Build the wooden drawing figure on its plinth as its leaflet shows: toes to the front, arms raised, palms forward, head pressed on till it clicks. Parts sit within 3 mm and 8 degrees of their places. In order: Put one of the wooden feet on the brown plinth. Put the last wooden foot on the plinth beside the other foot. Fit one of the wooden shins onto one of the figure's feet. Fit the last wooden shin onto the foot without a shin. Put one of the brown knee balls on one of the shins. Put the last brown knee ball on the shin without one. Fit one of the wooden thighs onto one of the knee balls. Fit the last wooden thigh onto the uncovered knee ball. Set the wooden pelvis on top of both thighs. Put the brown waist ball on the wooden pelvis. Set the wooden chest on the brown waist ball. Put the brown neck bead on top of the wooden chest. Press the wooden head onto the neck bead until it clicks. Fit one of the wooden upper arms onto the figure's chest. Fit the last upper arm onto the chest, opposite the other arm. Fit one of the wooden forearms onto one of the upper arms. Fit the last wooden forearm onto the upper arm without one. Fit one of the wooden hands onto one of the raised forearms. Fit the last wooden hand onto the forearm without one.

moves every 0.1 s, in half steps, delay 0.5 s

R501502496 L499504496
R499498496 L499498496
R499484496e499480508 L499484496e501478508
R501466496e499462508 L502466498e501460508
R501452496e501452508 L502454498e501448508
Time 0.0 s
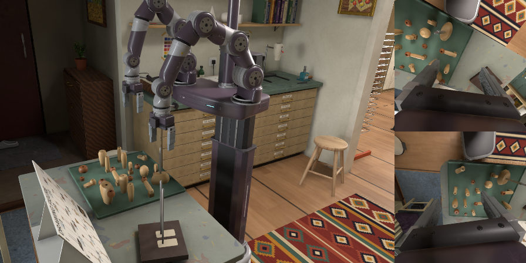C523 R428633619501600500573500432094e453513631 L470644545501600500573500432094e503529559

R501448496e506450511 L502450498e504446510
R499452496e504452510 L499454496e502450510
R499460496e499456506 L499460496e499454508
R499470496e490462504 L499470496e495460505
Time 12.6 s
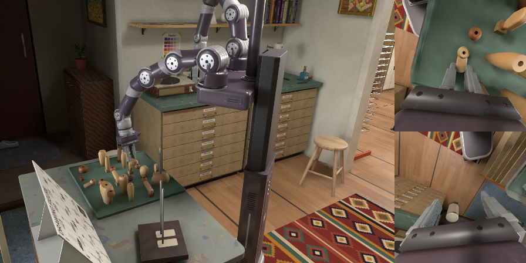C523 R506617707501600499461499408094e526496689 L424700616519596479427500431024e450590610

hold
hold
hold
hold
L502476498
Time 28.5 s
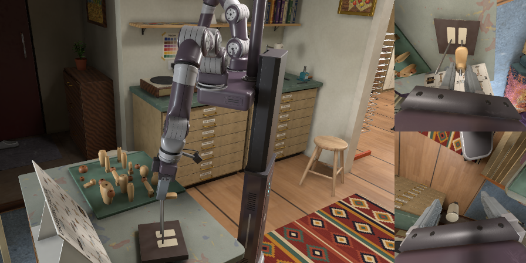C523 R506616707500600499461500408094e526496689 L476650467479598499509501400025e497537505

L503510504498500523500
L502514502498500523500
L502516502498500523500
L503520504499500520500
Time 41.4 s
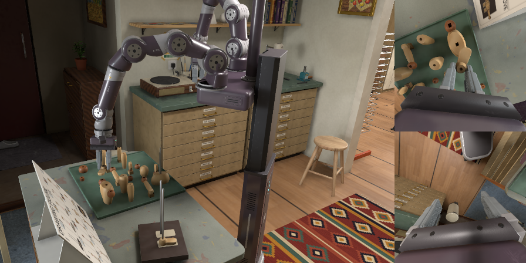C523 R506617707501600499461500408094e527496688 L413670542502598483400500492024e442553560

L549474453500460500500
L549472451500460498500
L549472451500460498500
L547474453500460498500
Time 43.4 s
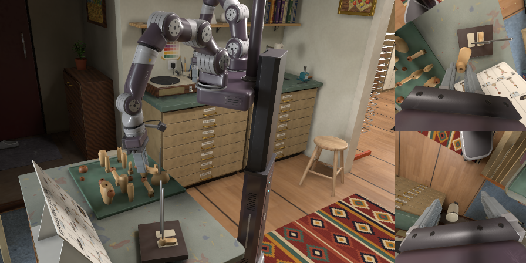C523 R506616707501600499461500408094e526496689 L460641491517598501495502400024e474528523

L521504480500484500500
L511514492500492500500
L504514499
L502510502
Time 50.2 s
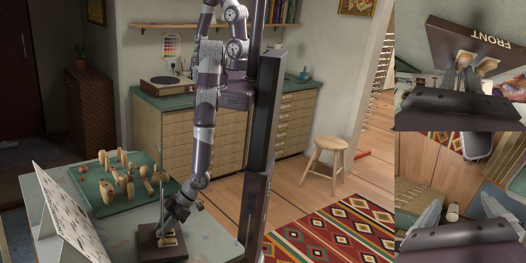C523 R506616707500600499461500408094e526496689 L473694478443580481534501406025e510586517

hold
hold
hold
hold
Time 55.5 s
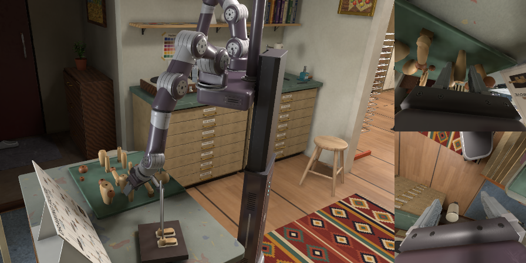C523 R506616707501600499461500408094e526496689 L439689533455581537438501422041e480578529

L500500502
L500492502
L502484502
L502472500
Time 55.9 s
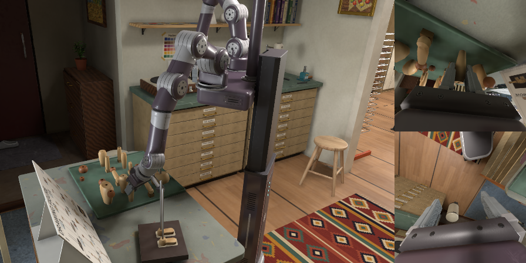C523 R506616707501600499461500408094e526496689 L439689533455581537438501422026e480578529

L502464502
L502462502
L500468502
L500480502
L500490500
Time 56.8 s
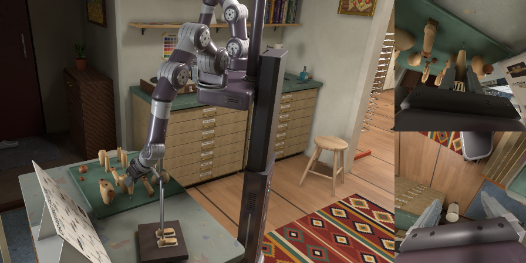C523 R506616707501600499461500408094e526496689 L439680533454581537438501422026e480569530

L502496502
L502474500
Re504498497 L505448493500498500500e504444497
Re506498497 L512424474500490500500e515422491
L521410454500482500500
L526406441502478500500
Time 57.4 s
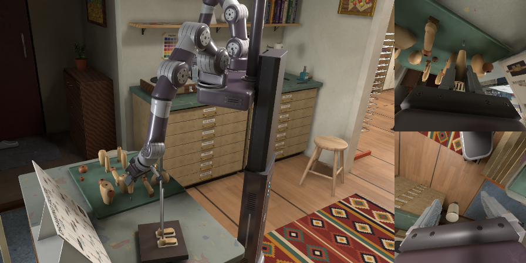C523 R506616707501600499461500408094e526496689 L439679533455581537438501422026e480568530

L527406434502476500500
L529408430502474500500
L532412428502474500500
L536416425502472500500
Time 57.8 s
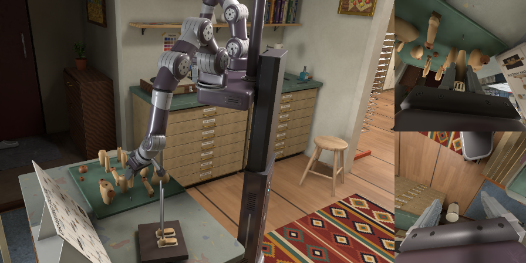C523 R506616707501600499461500408094e526496689 L439672532454581536439501421026e482558530

L539420420500470500500
L545426417500468500500
L550436412502466500500
L557448407502464498500
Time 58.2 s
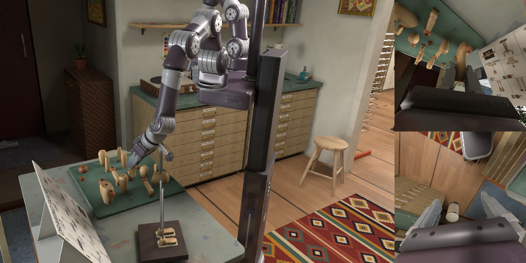C523 R506616707501600499461500408094e526496689 L445649517448581526456501410026e490541528

L563460404500462498500
L569474403500460498500
L571488405500460500500
L565502416500464500500
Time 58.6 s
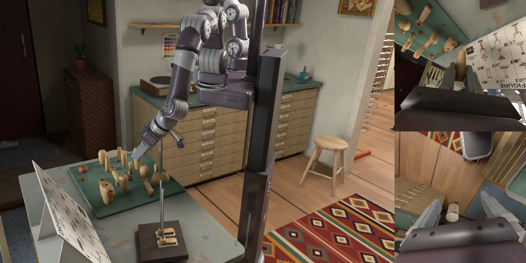C523 R506616707501600499461500408094e526496689 L453633501443581515476501403026e499529528

L555512432498472498500
L534518460498482498500
L515518483
L504516497
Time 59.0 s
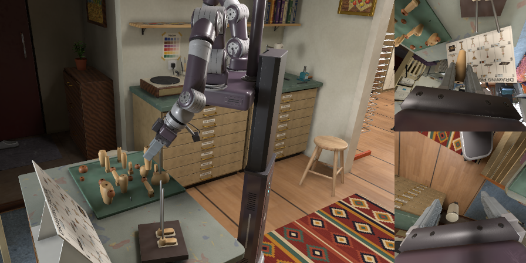C523 R506616707500600499461500408094e526496689 L465624481442581501502502400026e507524525

L502512502
L500508502
hold
L502504502
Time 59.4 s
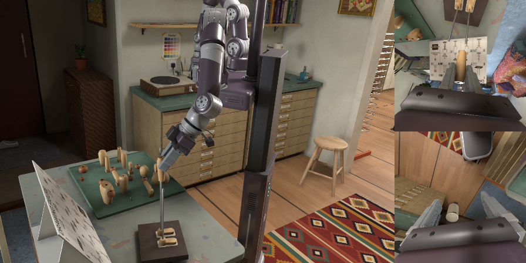C523 R506616707500600499461500408094e526496689 L476625467443581489521502402026e513528520

L502502502
hold
hold
hold
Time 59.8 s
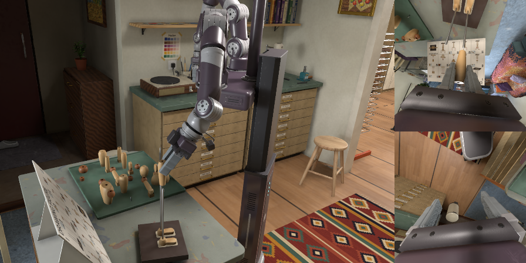C523 R506616707500600499461500408094e526496689 L476628467443582488522502403026e513530520

L500504502
L500508502500498500500
L502512500
L502512500
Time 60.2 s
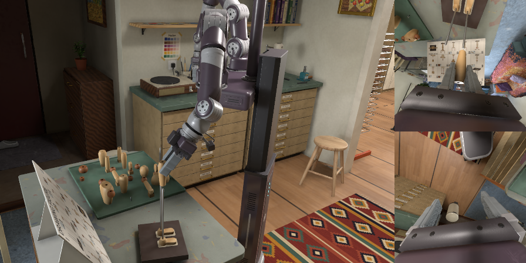C523 R506616707500600499461500408094e526496689 L477628467443582488522502403026e513530519

L502512500
L500512502
L501512504
L501512504
L500510502
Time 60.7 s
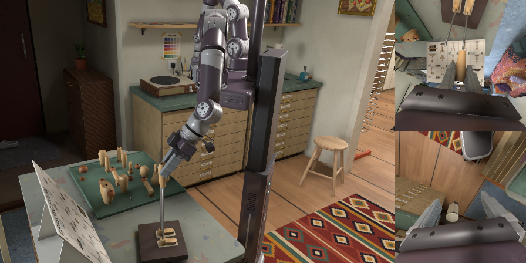C523 R506616707500600499461500408094e526496689 L477629467443582488523502403026e513531519

hold
L500502502
hold
hold
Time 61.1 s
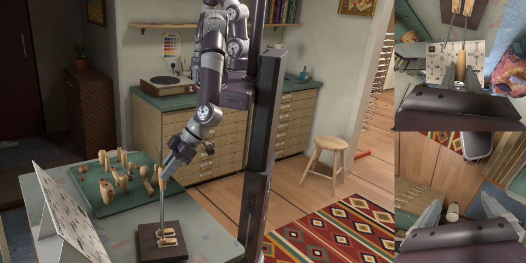C523 R506616707500600499461500408094e526496689 L477632466443582488523502403026e513532518

L500526502
L500552502
L500568502
L500572502
L500574502
L500574502
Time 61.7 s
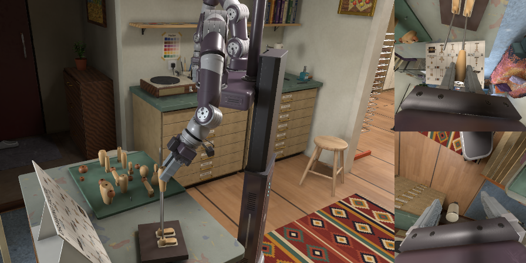C523 R506616707500600499461500408094e526496689 L477633466443582488523502403026e513533518

L500574502
L500574502
L500574500
L500574500e499558484
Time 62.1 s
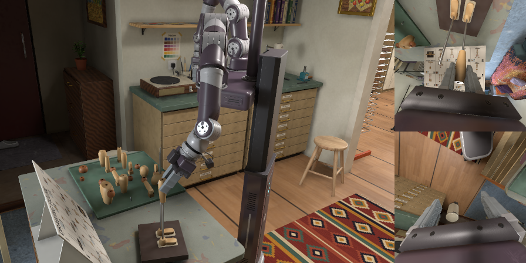C523 R506616707500600499461500408094e526496689 L477645466443582489523502403026e513543515

Re505502493 L500572500e500560488
L500568502
L500556502
L500542502
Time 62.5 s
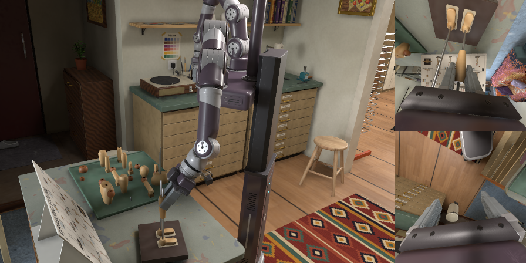C523 R506616707500600499461499408094e526496689 L477658467443581489523502403026e513557512

L500522500
L500506502500500500500
hold
hold
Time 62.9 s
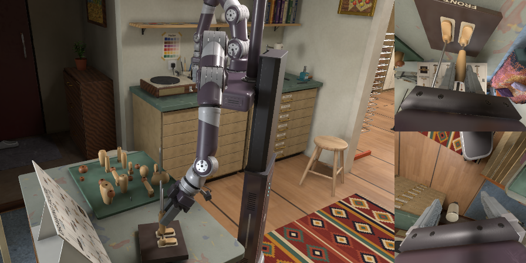C523 R506616707500600499461500408094e527496688 L477675467443581488523502403026e512570510

L500504502500500500510
L500504502500500500509
hold
hold
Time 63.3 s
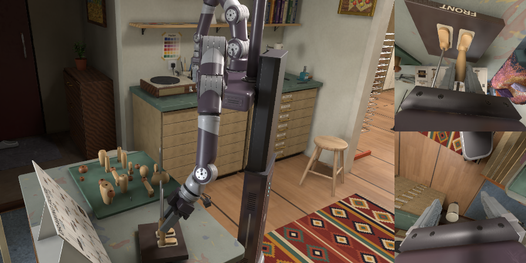C523 R506616707500600499461500408094e527496688 L477680467443581488523502403026e512575510

hold
hold
L519488507
L539476514
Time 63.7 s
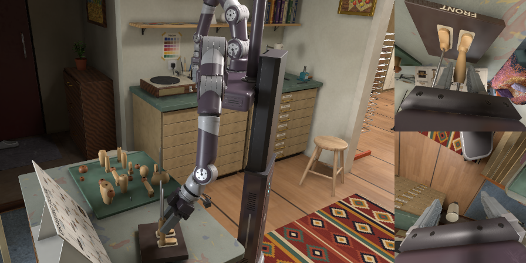C523 R506616707500600499461500408094e527496688 L477681467443581488523502403035e513575510

L548468532
L542470554
L525476577
L510482594502500500506
L495488604
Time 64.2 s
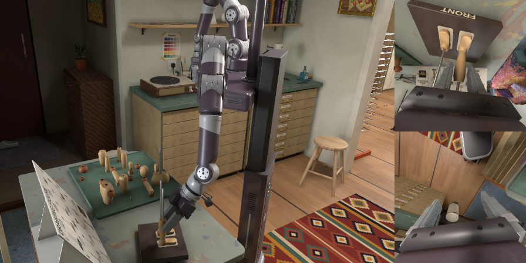C523 R506616707501600499461500408094e527496688 L479679467443581488523502403035e513574510

L486492608500504500500
L467496607500510500500e479476544
Re497494505 L448500602502518500500e464478524
L428502589502528500500e449486511
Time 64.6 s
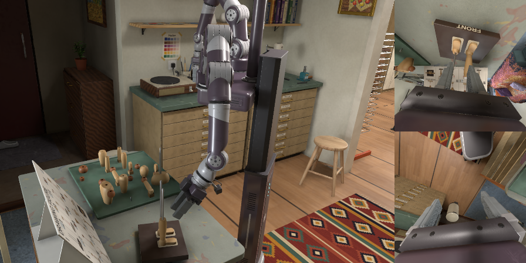C523 R506616707500600499461500408094e527496688 L486673477443581488523502403035e519565515

Re507502495 L414506581500536502500e438494502
L409504576500538502500e430496506
L412504578500540502500
L416502581500540502500
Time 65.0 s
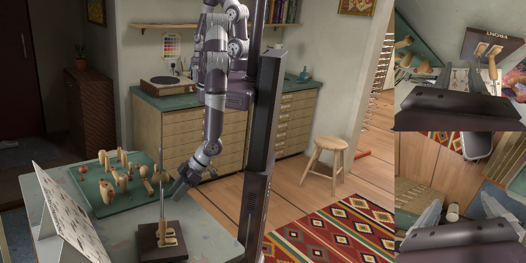C523 R506616707501600499461500408094e526496689 L482671500443582490520501402041e517558525

L419504587500538502500
L424502588500536502500
L426502592500536502500
L431502595500536502500
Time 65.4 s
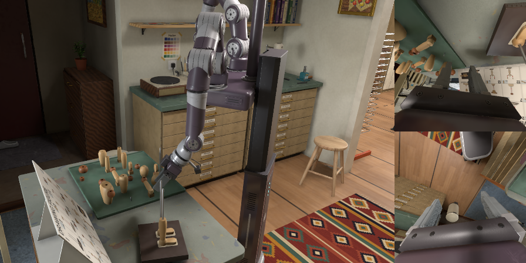C523 R506616707501600499461500408094e526496689 L465671517443582504496501400041e504557527

L435504596500536502500
L442504599502536502500e441502547
L446502602502536502500e441502549
L449502604500536502500e448502553
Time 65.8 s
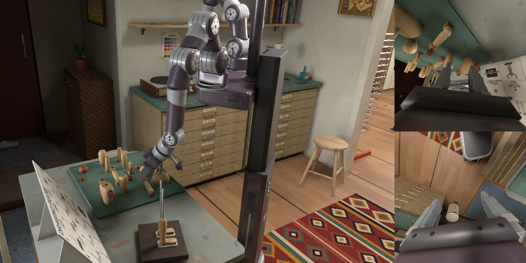C523 R506616707501600499461500408094e526496689 L448672534446582519469501405041e490557533

L453502607500536502500e455506560
Re500498500 L460502608502536502500
L464502610502536502500e464506563
Re500500498 L470502609500534500500e475510565
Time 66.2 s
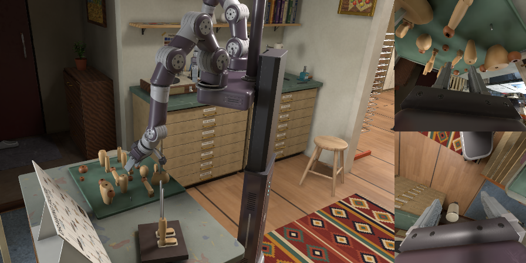C523 R506616707501600499461500408094e526496689 L435673554452582532446501416041e477558544

L471504606500534500500
L477508591502530502500
L484516574502524502500
L491518544
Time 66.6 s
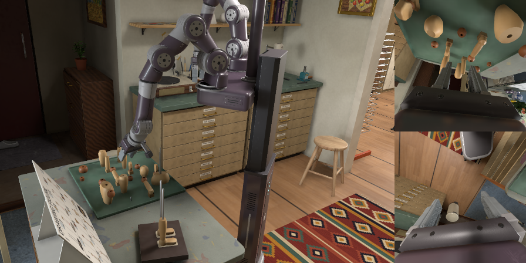C523 R506616707500600499461500408094e527496688 L426673576461582543427501432041e467560556

L495518519502506502500
L499514504
L502510500
L502508500
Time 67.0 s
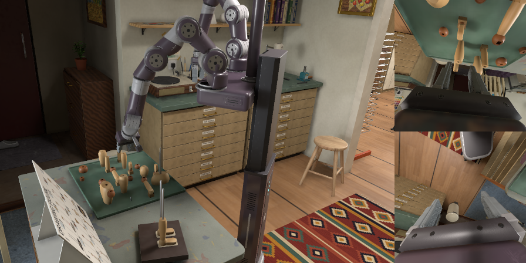C523 R506617707501600499461500408094e527496688 L421674594471582550415501448041e461562568

hold
hold
hold
hold
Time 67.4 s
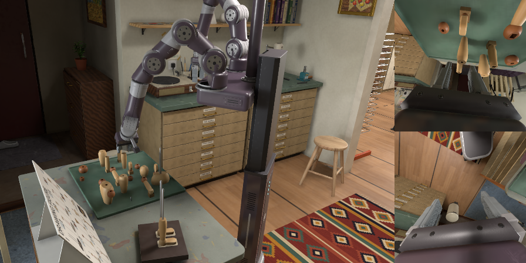C523 R506617707501600499461500408094e527496688 L419678600474581552411501454041e459567572

L502502500
hold
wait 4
L502502498
hold
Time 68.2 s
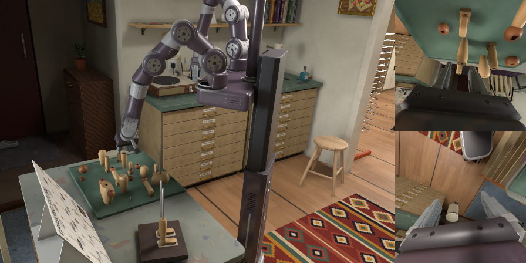C523 R506617707501600499461500408094e527496688 L419679600474581552411501454041e459568572

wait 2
L502518498498500500500
L502534498
L502544498
L502542498
L502534498
L502524500
L502512500
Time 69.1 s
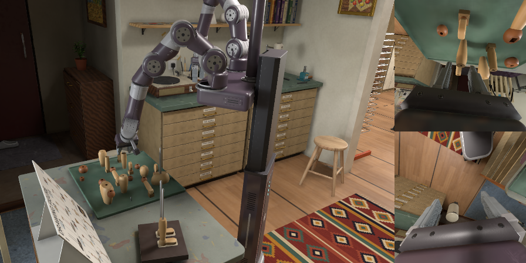C523 R506617707500600499461500408094e527496688 L419681600474581552411501454041e459569571

hold
hold
L502502500500500500480
hold
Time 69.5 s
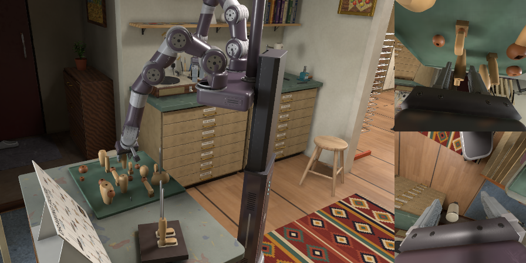C523 R506617707501600499461500408094e527496688 L419689600474581552411501454041e459577571

hold
hold
L502500500
L502492500
